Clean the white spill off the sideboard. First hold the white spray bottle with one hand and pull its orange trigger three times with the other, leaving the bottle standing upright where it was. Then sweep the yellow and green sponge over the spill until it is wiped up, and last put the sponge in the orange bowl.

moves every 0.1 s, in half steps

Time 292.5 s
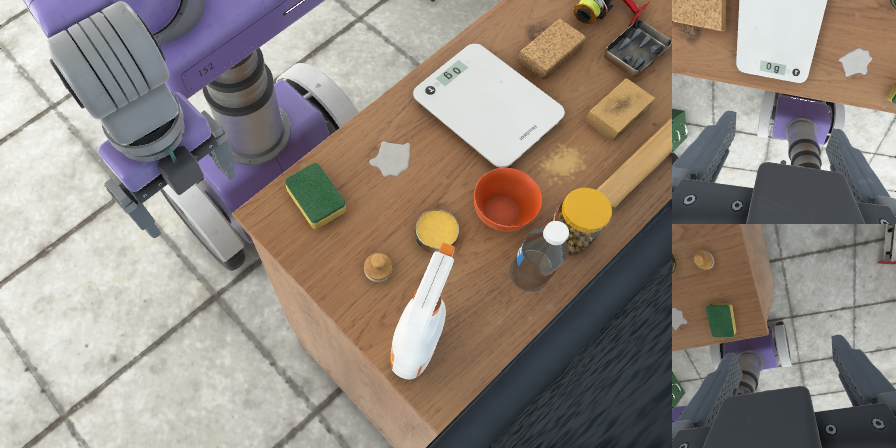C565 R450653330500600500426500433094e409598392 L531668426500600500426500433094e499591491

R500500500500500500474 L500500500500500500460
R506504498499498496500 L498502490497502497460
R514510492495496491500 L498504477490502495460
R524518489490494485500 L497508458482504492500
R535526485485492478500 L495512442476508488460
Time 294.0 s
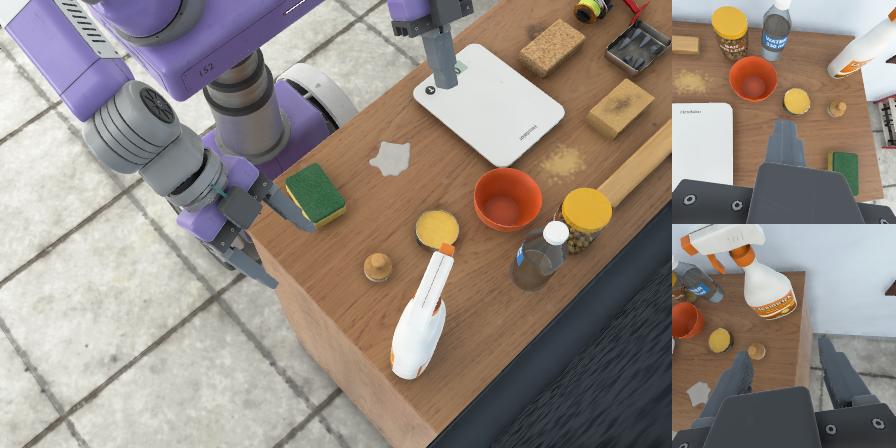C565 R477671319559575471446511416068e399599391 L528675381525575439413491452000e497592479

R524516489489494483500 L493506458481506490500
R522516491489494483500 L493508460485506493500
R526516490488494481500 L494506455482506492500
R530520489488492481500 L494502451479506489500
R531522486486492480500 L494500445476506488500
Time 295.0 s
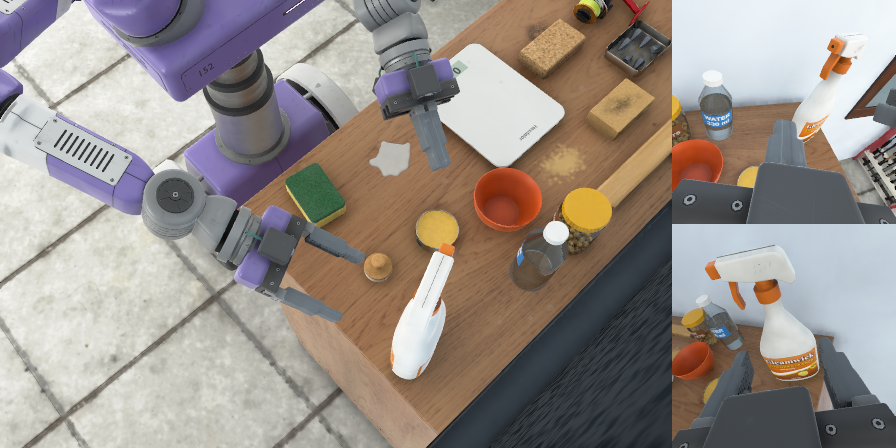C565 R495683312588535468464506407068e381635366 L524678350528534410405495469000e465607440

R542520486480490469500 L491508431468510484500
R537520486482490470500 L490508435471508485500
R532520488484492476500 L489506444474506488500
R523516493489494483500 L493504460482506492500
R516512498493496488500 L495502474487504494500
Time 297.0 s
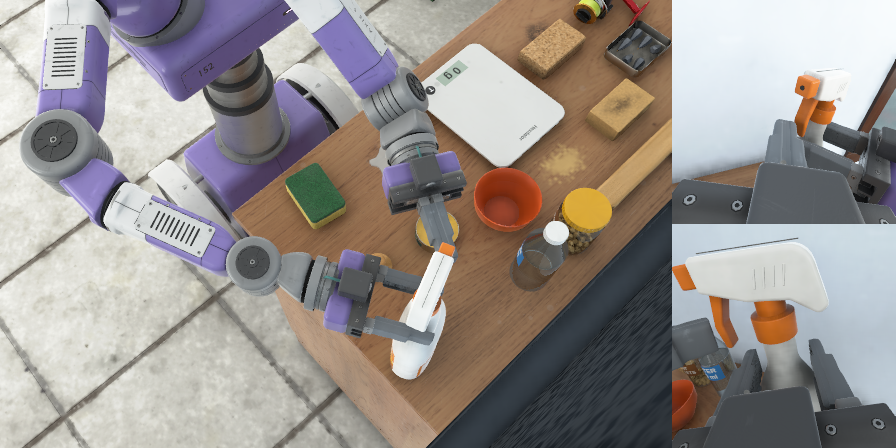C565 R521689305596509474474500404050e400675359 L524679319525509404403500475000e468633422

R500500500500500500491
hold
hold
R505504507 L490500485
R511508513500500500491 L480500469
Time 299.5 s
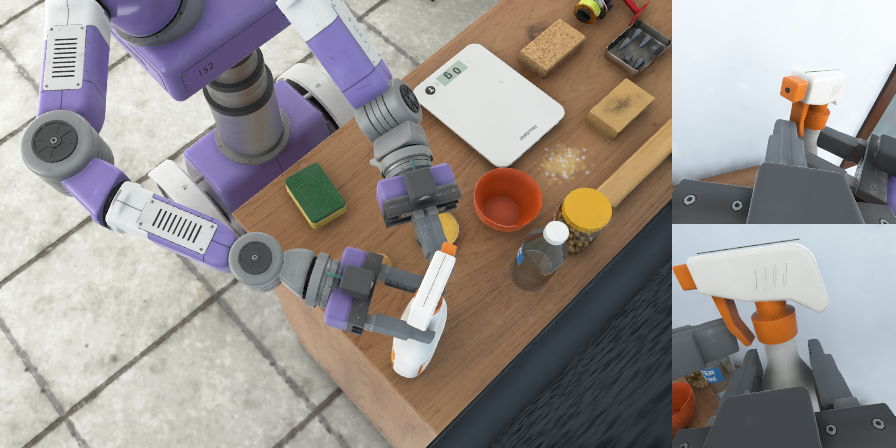C565 R521689305595508471471500404049e400676359 L523680315527509404404500473000e467636421

L473498468
R522518530
hold
hold
R518514525 L487500494
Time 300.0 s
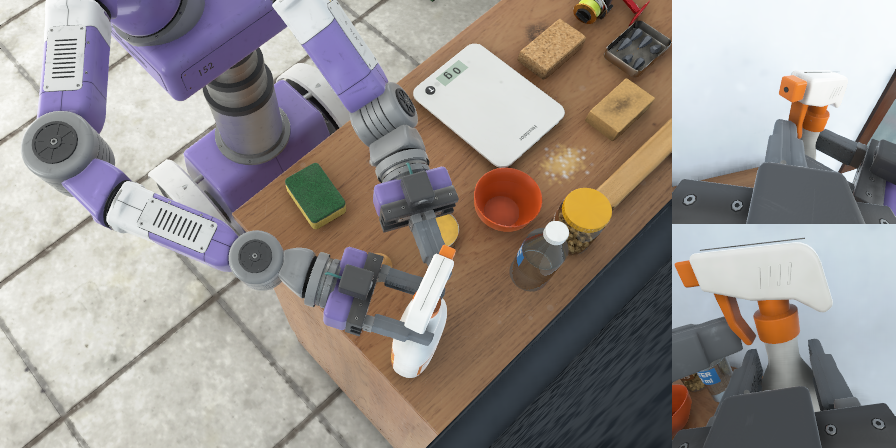C565 R521689305595508470470499405049e400677359 L522679314527508404404499472000e467637421

R513510518 L499500509
R505506507 L508500521
R500502500 L514500525
R497502499 L510502515
R499502496 L505502502
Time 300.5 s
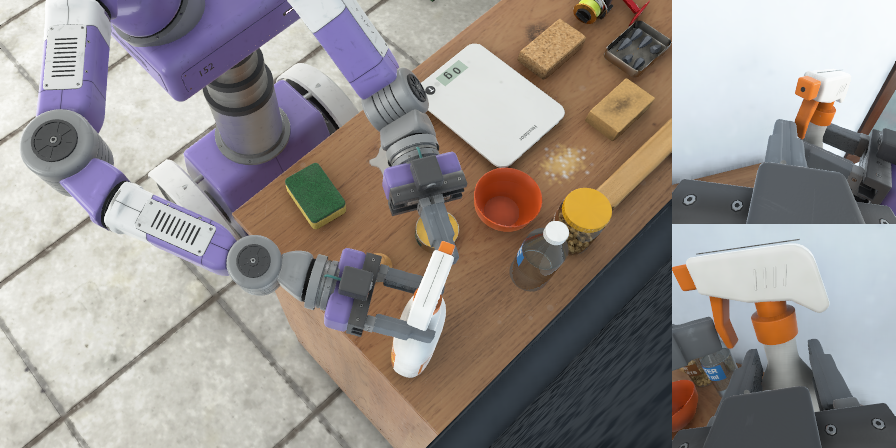C565 R521689306596508474474500403048e400675359 L525679319525509404403500475000e469633422

R503506503 L491502486e488510496
R511510511 L478502470
R515514516 L472500461
R522516524 L469498458
R523518526 L473498468
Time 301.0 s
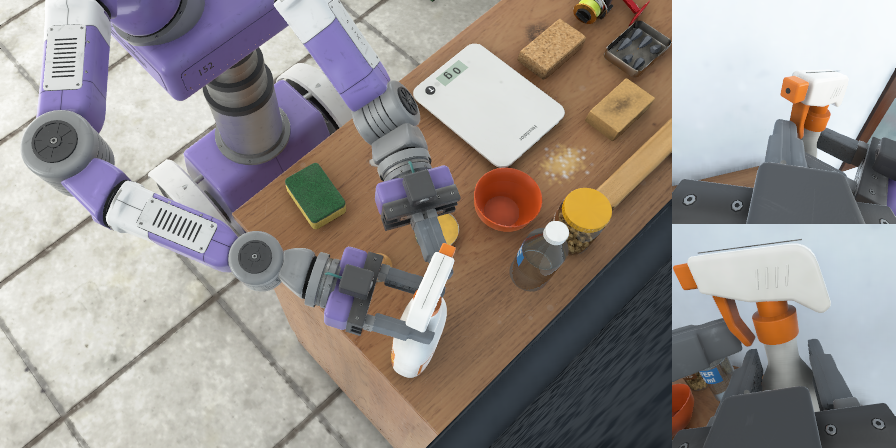C565 R521689305595508470470499405049e400676359 L522680314527509404404500473000e467636421

hold
hold
L477500479
L478500483
R518514525 L487500494
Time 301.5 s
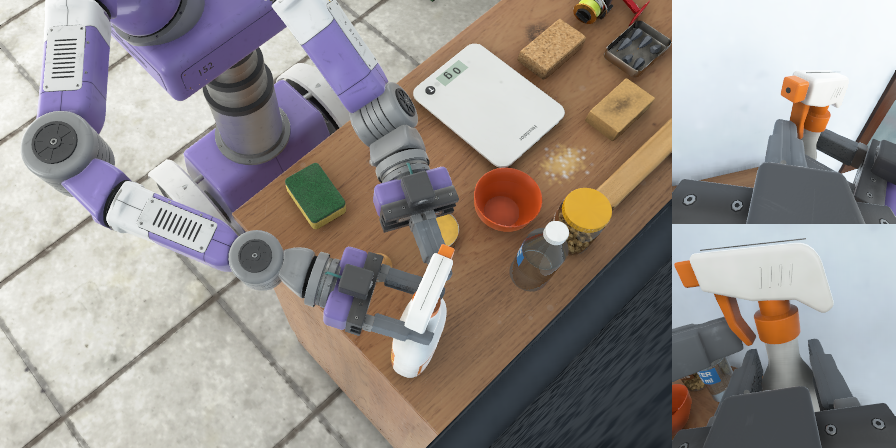C565 R521689305595508470470498405049e400677359 L522680314528509404404499472000e466637421

R513510517 L497500510
R507506506 L508498521
R500502500504496500519 L513498529
R499502498 L508502538
L505500552502500499540
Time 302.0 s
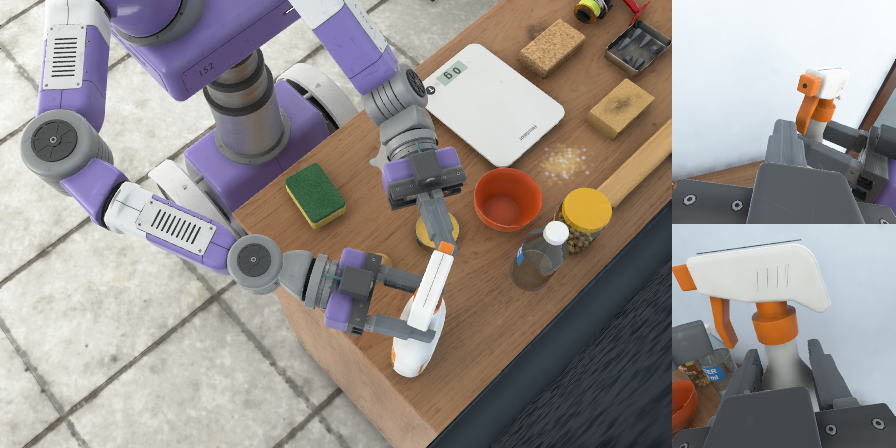C565 R521689306596509473473500404049e400675359 L524679322525509404403500475000e468632423

L491502566507498502540e475458520
L482508571515498505540e469450527
L473518557523496510540
R497498503 L468528540531494514540
R479498508 L463534531535494514540
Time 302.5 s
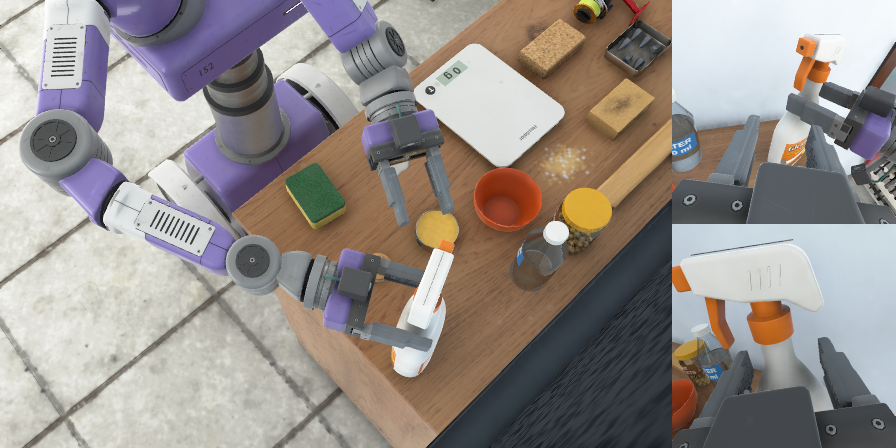C565 R520689306596509473473500404068e400675359 L518684337527529408404497471056e461619430

R456496513 L462534529535494514539
R432492517 L460532530535494513500
R419488518501502504514 L463532531535494514500
R408476505506506511500 L463532531535494514500
R403466492508512516500 L463532533535494514500
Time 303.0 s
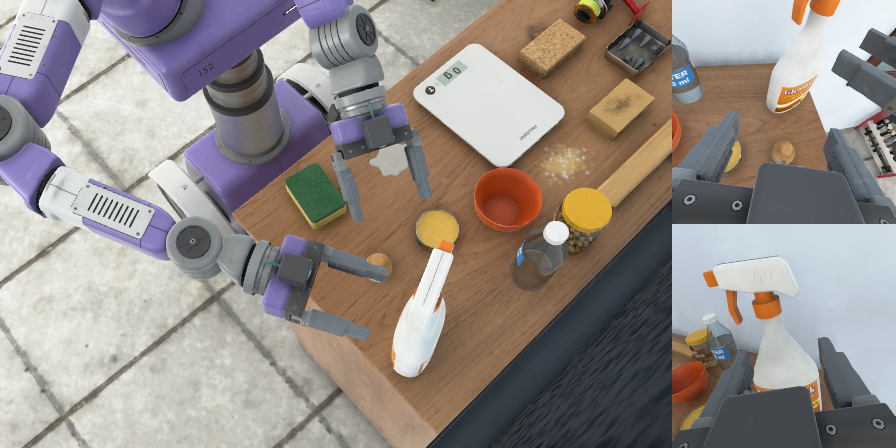C565 R499685308594514470470501405068e381668361 L507693345526560424407495464088e463609437

R401458482508516521500 L462532534535494514500
R402456477509516522500 L462530534535494514500
R405456476509516522500 L463530533535494514500
R412462478510514520500 L462528534535494514500
R434470484508510516500 L460528535535494514500
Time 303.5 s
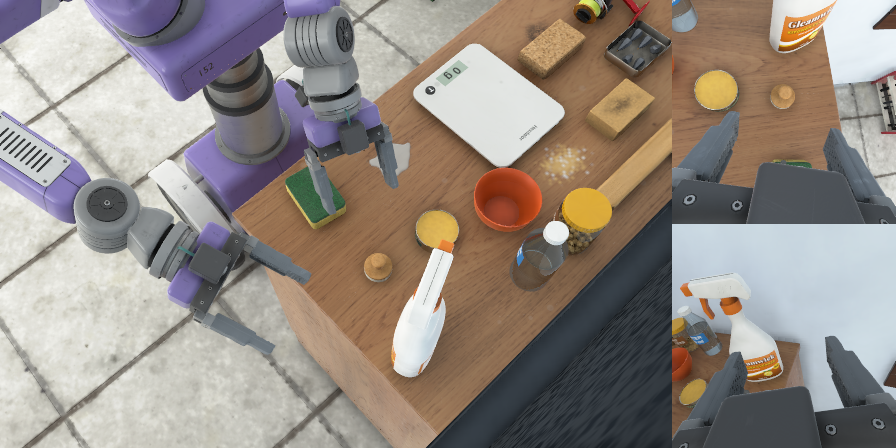C565 R475674302585534459456501410082e369635370 L497700354519584449410494457088e476605442

R457480488504508511500 L460528535535494514500
R480490493 L460530535535494514500
Re504488505 L460530535535494514500
L460528535535494514500
L460526536535494514500
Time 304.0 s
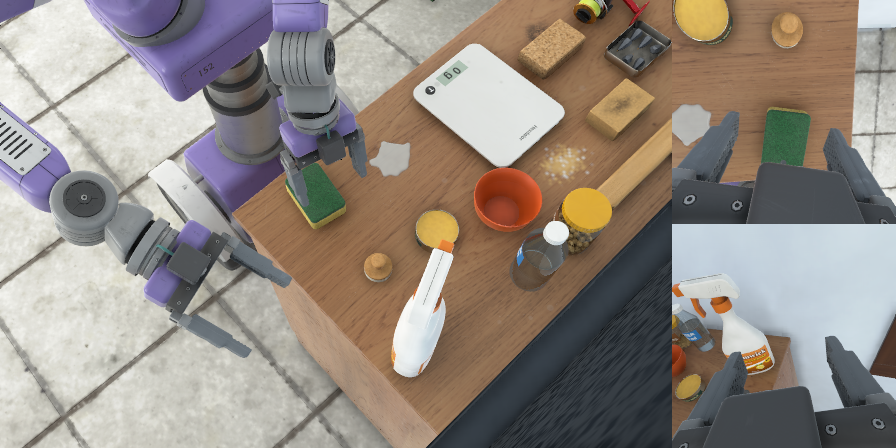C565 R471672301582538457454500411082e370627374 L486708363509597479413497451088e481610439

R501500502 L462524534533494513500
L465522531528494513500
L472516523523496510500
L482510515515498507500
L492506507
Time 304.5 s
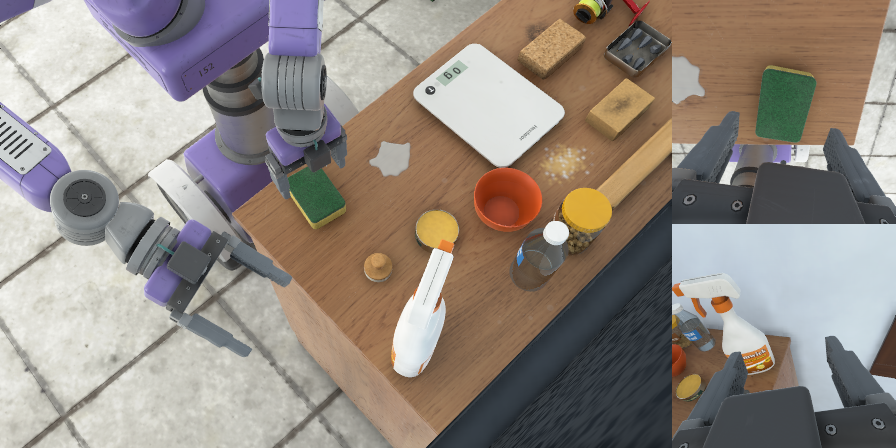C565 R471672301582537457454500411082e370627374 L478712369500600500415500447088e482616434

hold
hold
hold
L505520492
L511542485
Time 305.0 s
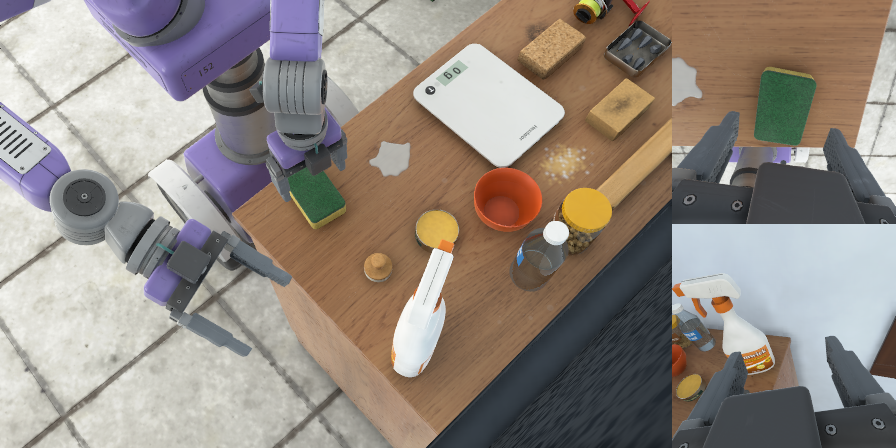C565 R471672301582537457454500411082e370627374 L479715368500600500415500447088e482617433

L513558482502500499500
L510562486
L504556494
L502544499
L500524500
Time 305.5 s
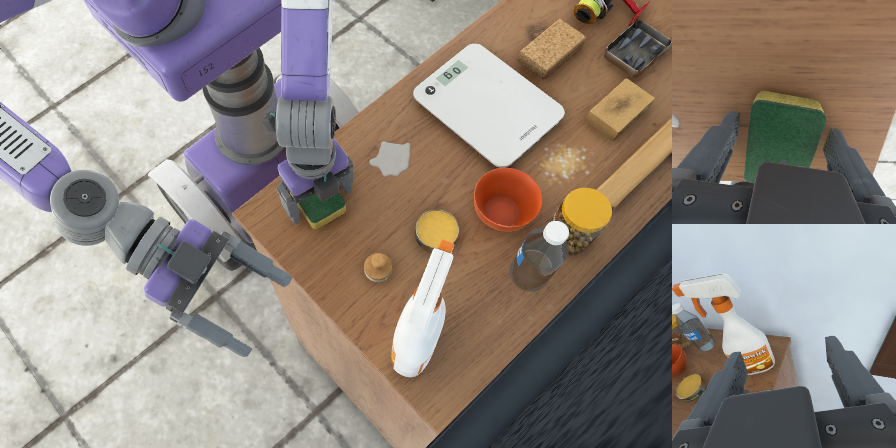C565 R471672301582537457454500411082e370627374 L481729366500600501415501447088e483627427

hold
hold
L500500500500502500460
L500500500
hold
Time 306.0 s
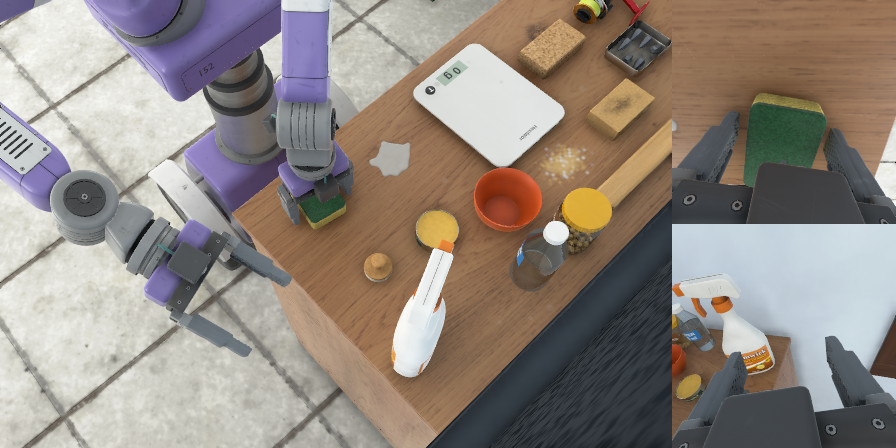C565 R471672301582537457454500411082e370627374 L481729366500600500415500448088e483628427

hold
hold
hold
hold
hold
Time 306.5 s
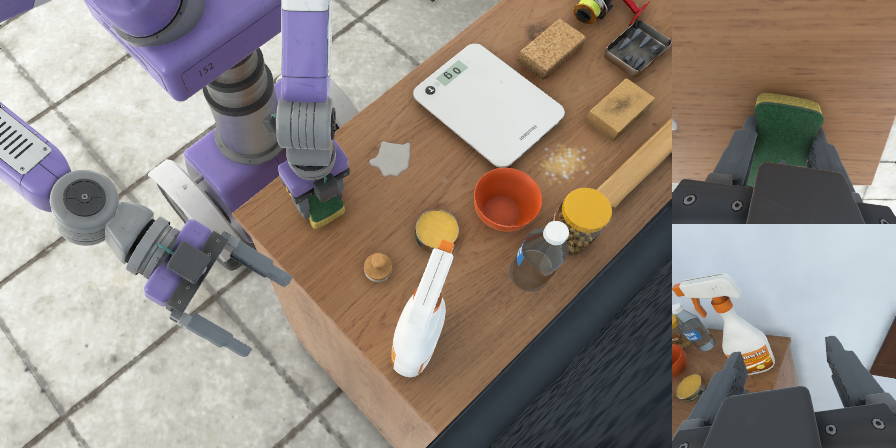C565 R471672301582537457454500411082e370627374 L481729366500600500415500448051e483627427

L501498502
L509484507500500500496
L522472513
L543476522
L557490532
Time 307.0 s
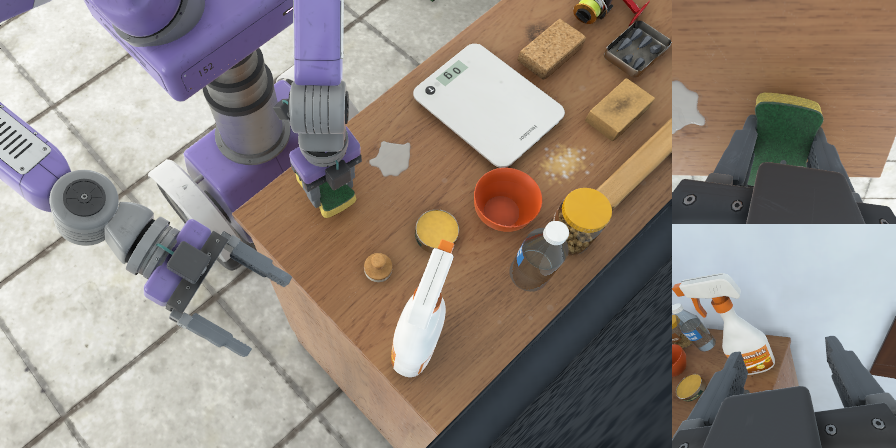C565 R471672301582537457454500411082e370627374 L487725369500600500415500448049e486623430

L552498530
L536500521
L516500509
hold
L500500500
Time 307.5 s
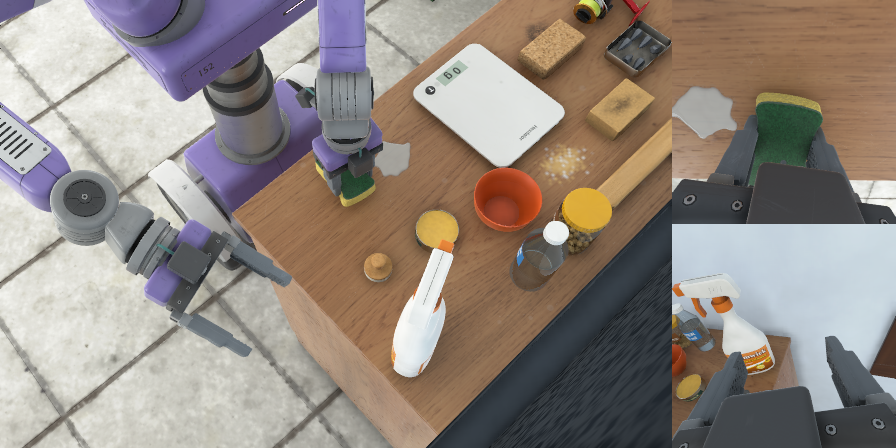C565 R471672301582537457454500411082e370627374 L493725373500600500415500448049e491621433

hold
L503502501
L514512508
L528522517
L541526523
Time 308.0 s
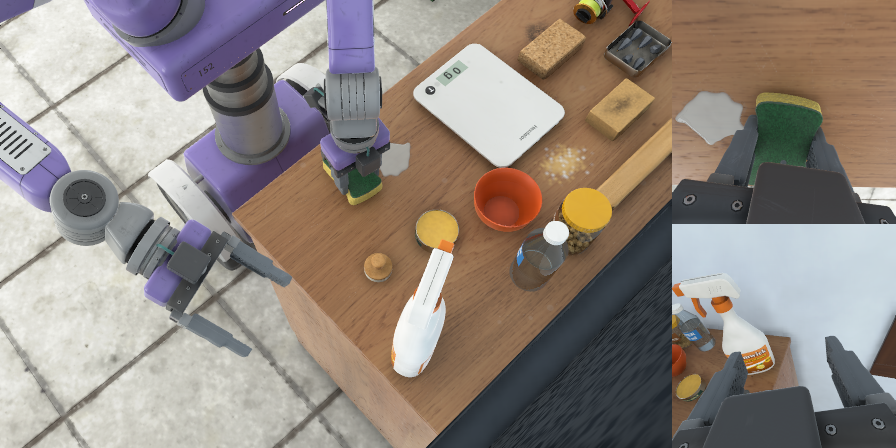C565 R471672301582537457454500411082e370627374 L497728376500600500415500448049e492622434

L549522528
L558514534
L567508541
L572504543
L572504543
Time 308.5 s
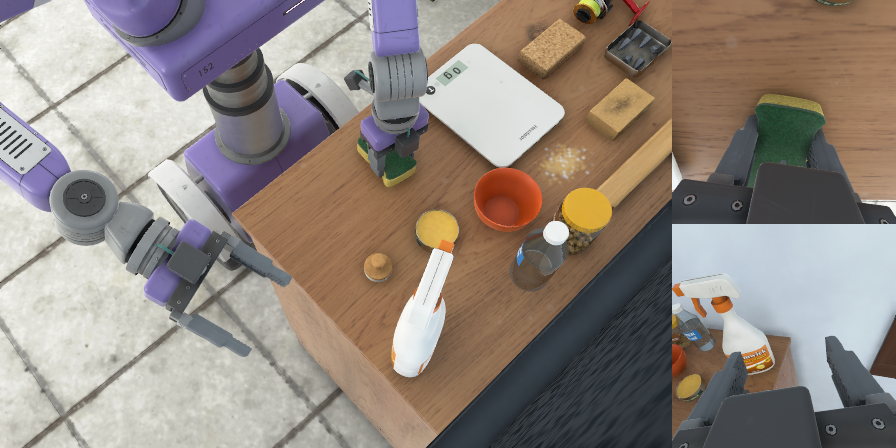C565 R471672301582537457454500411082e370627374 L513729385500600500415500448049e501621439

L564504538
L547504529
L512504508
L476504488
R499500498 L448504470
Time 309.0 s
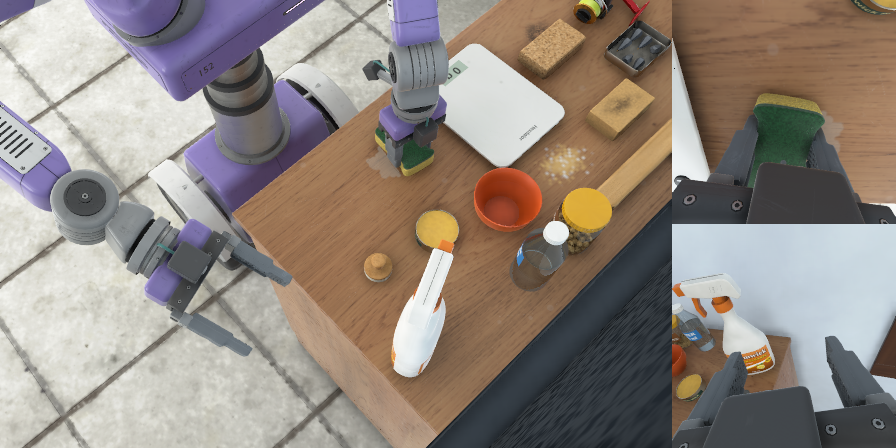C565 R471672301582537457454500411082e370627374 L517730388500600500415500448049e505620442

L434504461
L429502459
L429502460
L436502462
R500500500 L446504469e478512483
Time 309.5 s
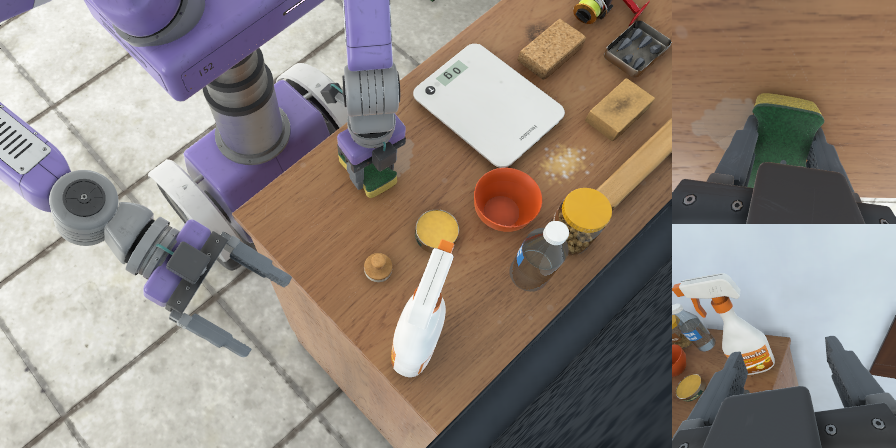C565 R471672301582537457454500411082e370627374 L501730378501600500415501448049e496622435

L467504480
L486504492
hold
hold
L503482497498500501500
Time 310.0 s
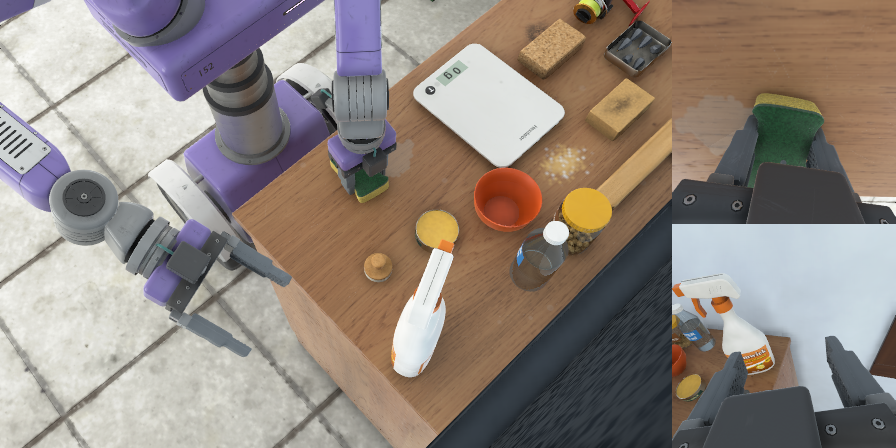C565 R471672301582537457454500411082e370627374 L499730377501600501415501448049e494623434

L516458492496500500500
L539440485488504496500
L559434480480508493500
L572436475472510489500
L577442473470510488500
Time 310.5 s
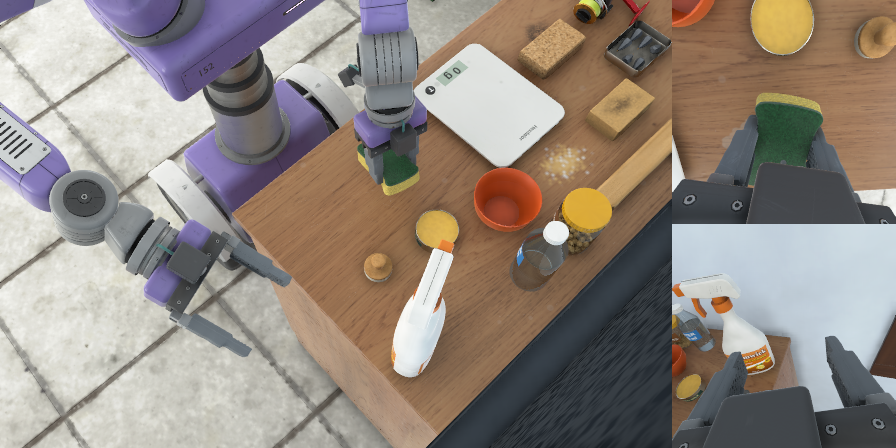C565 R471672301582537457454500411082e370627374 L513714372507598484412498453049e498615442

L582456473470510488500
L584470473472510487500
L586480472472512487500
L587482469469512486500
L587484469469510486500
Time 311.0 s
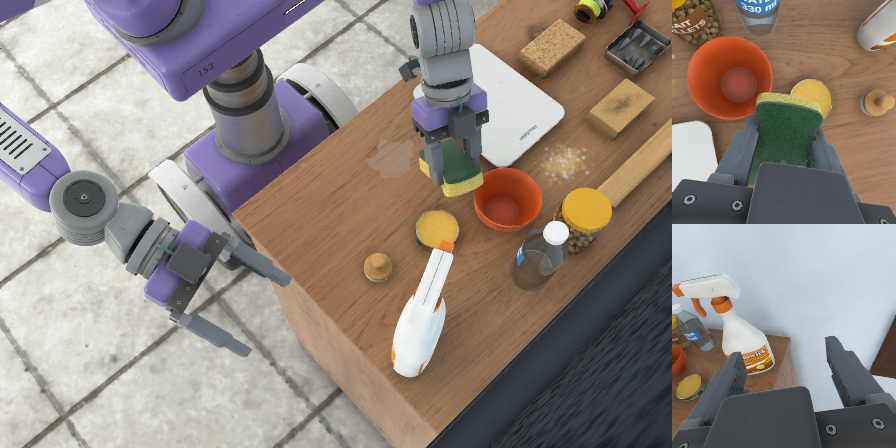C565 R471672301582537457454500411082e370627374 L536707365516589457407498463049e507613450

L586486472470510488500
L580486474472510489500
L571486477475508490500
L551490483480506493500
L532494490487504494500
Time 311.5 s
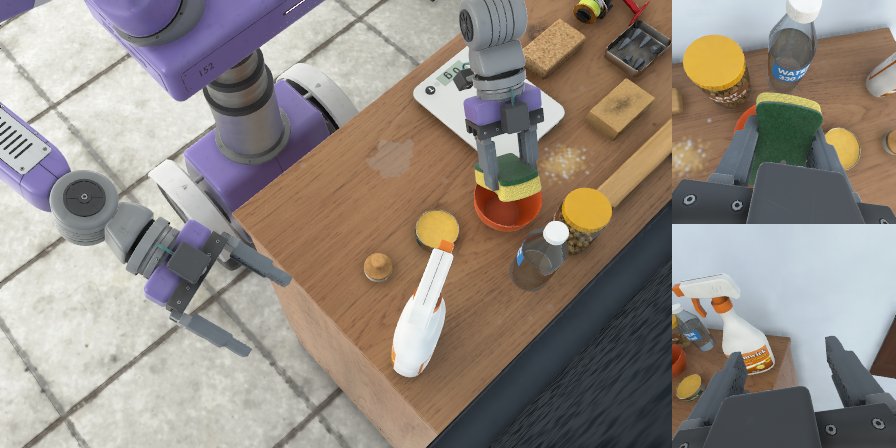C565 R471672301582537457454500411082e370627374 L554703359519576438405499470049e519620456

L517496494
L506498498497502499500
hold
hold
L503518490
